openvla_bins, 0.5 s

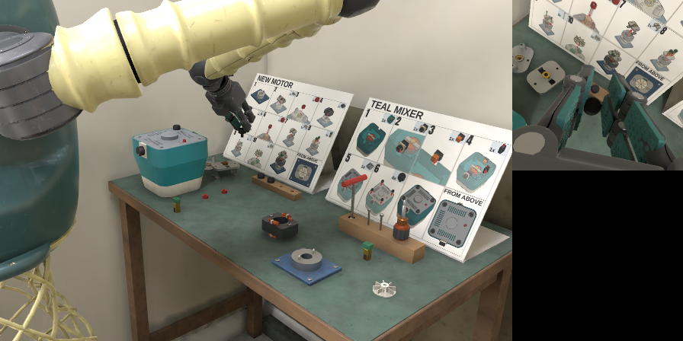R -35 -136 1434, 36 47 81, 86 18 -48, 21. Camera 1383, 0 -94 -35

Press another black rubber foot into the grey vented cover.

50 106 128 128 120 125 27
